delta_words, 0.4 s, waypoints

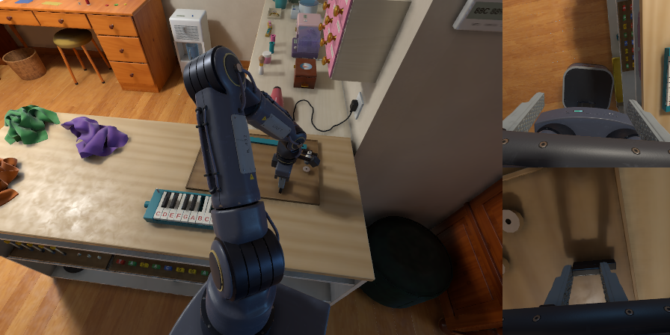R 114 719 508, 0 100 0, -31 0 -95, 36. L -391 361 33, 0 100 0, 37 0 93, 110. Base. Head -68 52. Camera 1535, 0 79 62, 100 0 0

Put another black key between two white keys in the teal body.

R left 21 up 66 near 9 ccw 16 close 10 L right 0 tipaway 0 B500500500 E501500
